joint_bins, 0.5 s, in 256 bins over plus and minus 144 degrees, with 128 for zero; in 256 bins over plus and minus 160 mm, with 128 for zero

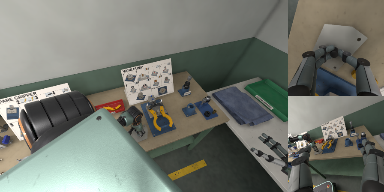R joints 32 18 49 96 -91 12, 600 -176 1147, 16 97 -16, 92 -21 -33, 126, tips 0 -75 146, 12 74 147, -12 74 147. L joints -18 20 99 23 -79 -80, 314 329 883, 1 -6 -100, -13 99 -6, 7, tips 0 11 143, 12 -12 145, -12 -13 145. Torso joints 945. Base. Head 46 51. Camera 107 55 1701, 44 45 -77, 72 -70 0

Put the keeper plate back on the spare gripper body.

128 128 128 128 128 128 255 128 128 128 128 128 128 128 128 128 127 130 133 130 124 131 0 128 127 127 128 130 128 128 131 127 128 128 128 128 128 128
